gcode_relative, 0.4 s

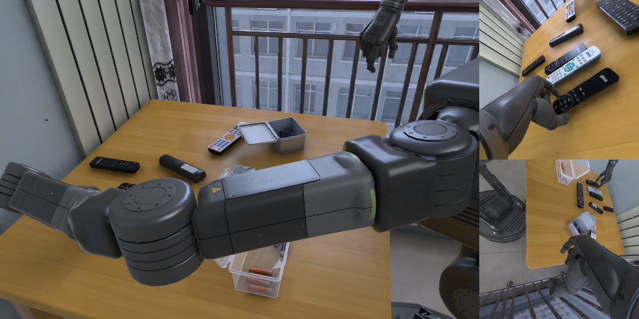R 449 -269 188, 0 -26 -97, 1 97 -26, 41, tips 15 8 117, 15 85 118, 6 43 74, -10 40 66, -21 39 59. L 545 539 19, 0 0 -100, -67 74 0, 25, tips 15 -20 125, 15 -75 126, 7 -45 64, -10 -43 57, -22 -41 51. Base. Camera -94 616 573, 66 -48 -58, -61 -79 -5

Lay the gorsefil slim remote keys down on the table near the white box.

T2 G91 G1 X0.0 Y0.0 Z0.0 A0.0 B0.0 C0.0 S30.6
T2 M100 (middle) -1.0 0.4 6.5
T2 M100 (ring) 0.0 1.0 4.0
T2 M100 (little) -0.7 0.4 3.8
